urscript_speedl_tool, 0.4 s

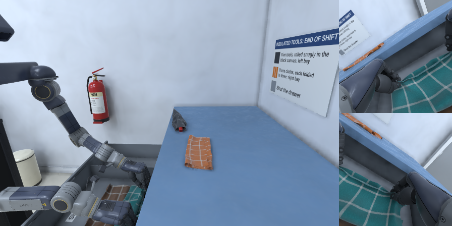R -153 552 481, 40 91 8, 92 -39 -10, 0, tips 15 40 126, 22 53 126, 4 51 126, -13 47 122, -27 49 109. L -134 553 673, 37 91 -17, -92 39 10, 0, tips 15 -38 125, 22 -50 126, 3 -49 126, -13 -47 122, -28 -49 109. Base. Camera 1282, -1 30 95, 100 4 0

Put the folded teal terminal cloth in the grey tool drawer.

speedl(in_tool([-0.006, 0.022, 0.043, -0.12, 0.00, -0.02]), a=5) # right
rq_move(254) # right
set_thumb([0.000, 0.000, 0.000]) # right
set_index([0.000, 0.000, 0.000]) # right
set_middle([0.000, 0.000, 0.000]) # right
set_ring([0.000, 0.000, 0.000]) # right
set_little([0.000, 0.000, 0.000]) # right
speedl(in_tool([-0.005, -0.022, 0.043, 0.11, -0.01, 0.01]), a=5) # left
rq_move(254) # left
set_thumb([0.000, 0.000, 0.000]) # left
set_index([0.000, 0.000, 0.000]) # left
set_middle([0.000, 0.000, 0.000]) # left
set_ring([0.000, 0.000, 0.000]) # left
set_little([0.000, 0.000, 0.000]) # left
set_base([0.000, 0.000, 0.000])
